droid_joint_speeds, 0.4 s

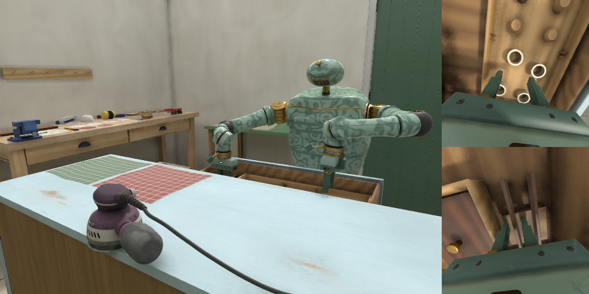R joints 84 49 -68 90 -143 115 -1, 581 -308 30, 0 0 -100, 0 -100 0, 26. L joints 110 32 -94 87 -115 101 -66, 590 140 105, -1 -9 -100, -100 0 1, 53. Torso joints 175. Base. Camera 1622 386 486, -81 -55 -22, -56 83 -2

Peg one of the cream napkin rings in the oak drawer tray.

[0.00, 0.00, 0.00, 0.00, 0.00, 0.00, 0.00, 1.00, -0.12, -0.31, -0.13, -0.23, -0.13, -0.05, 0.12, 0.52, 0.000, 0.000, 0.000, 0.000]
